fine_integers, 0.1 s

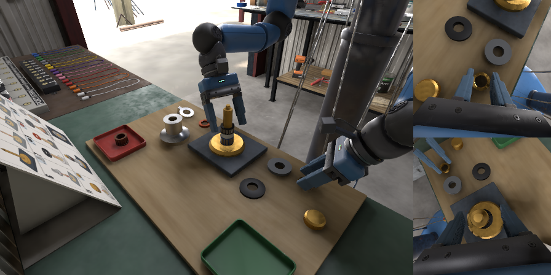R 504 -88 102, 19 54 -82, 94 -34 0, 70. L 465 126 36, 20 -54 -82, -94 -35 0, 34. Base. Camera 886 257 441, -53 -60 -60, -73 68 -3
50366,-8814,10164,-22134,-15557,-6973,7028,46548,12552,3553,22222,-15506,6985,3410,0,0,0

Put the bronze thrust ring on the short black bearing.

49994,-9939,11176,-22146,-15548,-6955,7478,46580,12240,6320,22225,-15510,6989,2612,-2,16,1
